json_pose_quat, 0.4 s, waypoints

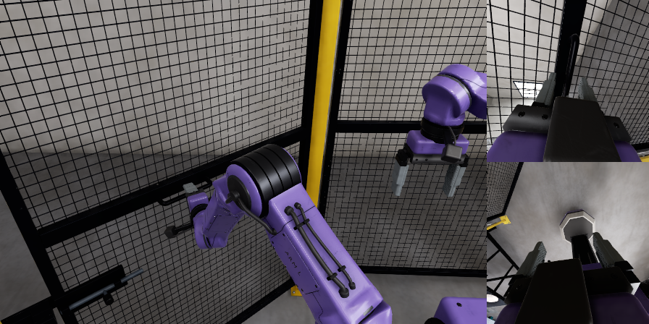R 418 76 1144, 0 0 -100, 0 -100 0, 94. L 594 614 979, 89 43 -18, -14 -12 -98, 46. Camera -184 400 1569, 85 7 -52, 6 -100 -2
{"right": {"position": [0.418, 0.076, 1.144], "rotation": [0.000, -1.000, 0.000, 0.000], "gripper": 0.094}, "left": {"position": [0.594, 0.614, 0.979], "rotation": [0.536, -0.660, 0.391, -0.354], "gripper": 0.046}}

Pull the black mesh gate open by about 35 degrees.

{"right": {"position": [0.417, 0.075, 1.144]}, "left": {"position": [0.615, 0.625, 0.974], "rotation": [0.536, -0.658, 0.392, -0.354]}}
